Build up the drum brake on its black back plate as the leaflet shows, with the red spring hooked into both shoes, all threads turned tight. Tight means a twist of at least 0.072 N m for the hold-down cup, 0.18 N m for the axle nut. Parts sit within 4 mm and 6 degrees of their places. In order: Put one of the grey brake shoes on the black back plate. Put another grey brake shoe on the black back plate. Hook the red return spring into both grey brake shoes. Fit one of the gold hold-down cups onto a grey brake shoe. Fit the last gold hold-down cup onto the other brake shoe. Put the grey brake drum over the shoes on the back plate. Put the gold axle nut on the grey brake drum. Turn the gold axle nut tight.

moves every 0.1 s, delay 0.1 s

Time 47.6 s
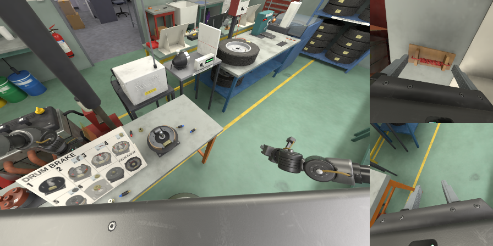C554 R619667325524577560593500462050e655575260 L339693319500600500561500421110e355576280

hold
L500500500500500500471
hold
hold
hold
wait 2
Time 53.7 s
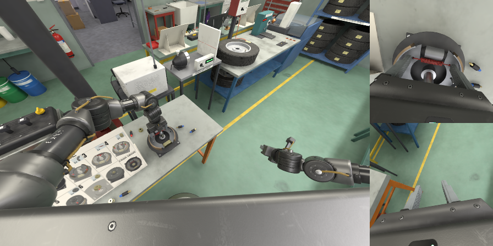C554 R619667325524576560593500462050e655576260 L458683360500600500579500561099e419586322

hold
L500494500
L502487499501500500500
L508477496505500501500
L516472490510500501500
L521466484515500501500e484486501
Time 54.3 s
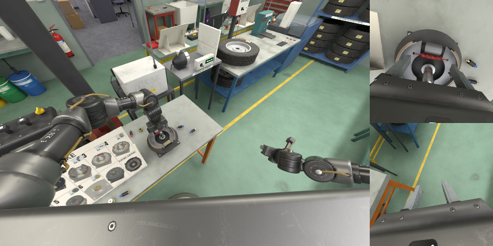C554 R619667325524577560593500462050e655576260 L460676359499600504579498561099e417584322

L519464477519500501460e486476504
L507471466520500501460e486473504
L492482457518500501460e488476503
L480493452513500501460e488487500
L473500452508500501472e487503495
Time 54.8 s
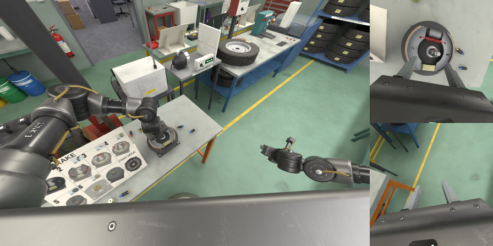C554 R619667325524577560593500462050e655575260 L463663343498594535579480557063e409574324

L470505452e482510493
L469508452498500500500
L468510452491500500500
L467512451484499499500
L466514452480500499500
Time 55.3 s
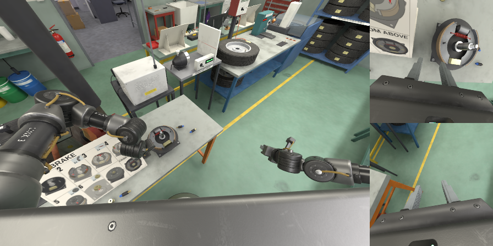C554 R619668325524577560593500462050e655576260 L446666317498595530579483559042e395577317

L465515452479500499500
L464516454481500499500
L463517456483500499500
L464518460489500499500e459507462
L463519461e460507458
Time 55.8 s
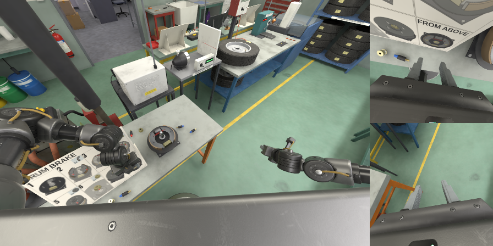C554 R619667325524577560593500462050e655576260 L430674297499600502579499561042e377580304

L463519462e461506454
L462518461
L463516459
L466513459
L473509462
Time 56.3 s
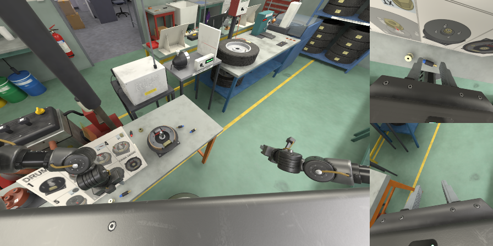C554 R619667325524577560593500462050e655576260 L410683275500600500579500561042e355583275

L480505469
L487502476
L491501483
L495500489
L497500494
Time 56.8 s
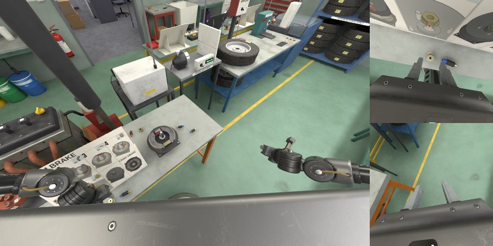C554 R619667325524577560593500462050e655576260 L403685264500600500579500561042e348580260

L499500497
hold
hold
L501506500
L501513501
L502519501
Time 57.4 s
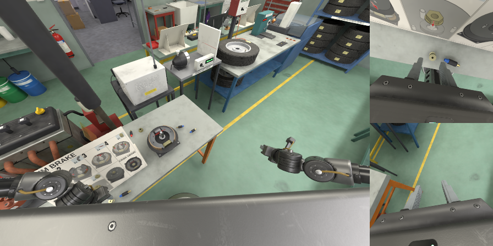C554 R619667325524577560593500462050e655576260 L403685263500600500579500561042e348580259

L502520502
L501517501
L500512500
L500507500
L500504500
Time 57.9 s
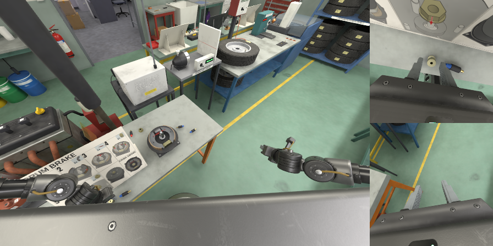C554 R619667325524577560593500462050e655576260 L404694263500600500579500561042e350586261

L500502500
L500501500499500500500
hold
L500500500500500500466
hold
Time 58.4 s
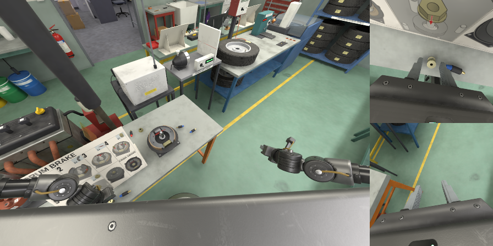C554 R619667325524577560593500462050e655576260 L404695263500600500579500561042e351586261

hold
hold
hold
hold
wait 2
L500493500
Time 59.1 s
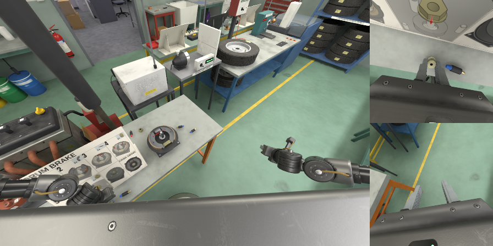C554 R619667325524577560593500462050e655576260 L404695263500600500579500561019e350586261

L501485501e497490503
L504478504
L509476509
L521478521
L531481534
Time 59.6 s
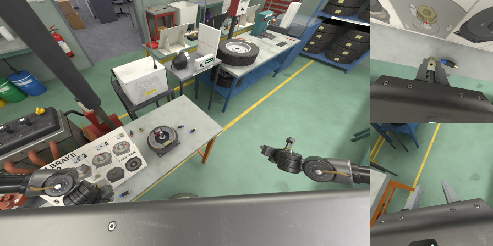C554 R619667325524576560593500462050e655576260 L408686267500600500579500561019e351583267

L536484542
L537485544e539501566
L537486543e543496563
L537486542
L536486541
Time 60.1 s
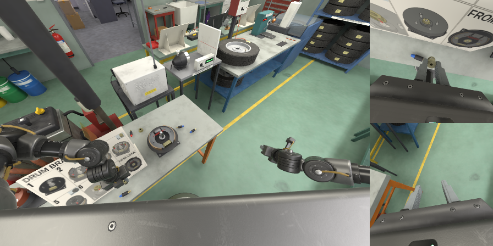C554 R619668325524577560593500462050e655576260 L424678286500600500579500561019e366584291

L535485542
L535485543
L534485543
L534484544
L533483544
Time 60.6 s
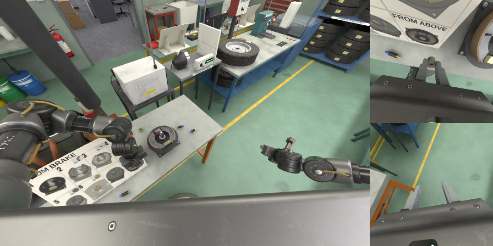C554 R619667325524577560593500462050e655576260 L443670309500600500579500561019e388577313

L532482544e534474525
L531481544e535468524
L530480545
L529481544
L529481545
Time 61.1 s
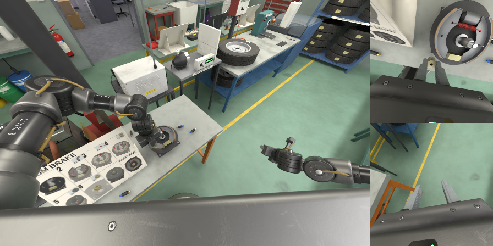C554 R619667325524577560593500462050e655575260 L458661330500600500579501561019e402566323

L528482546
L529486547
L529493547
L526507545
L521521540
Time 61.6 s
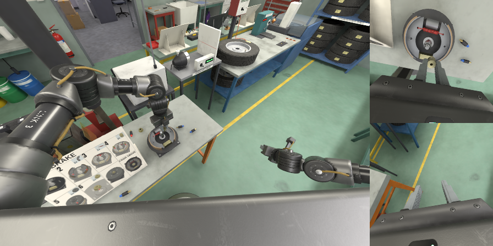C554 R619667325524577560593500462050e655575260 L473656355500600499579501561019e426562329

L513531527
L505533515
L499528505
L497521501
L498514500
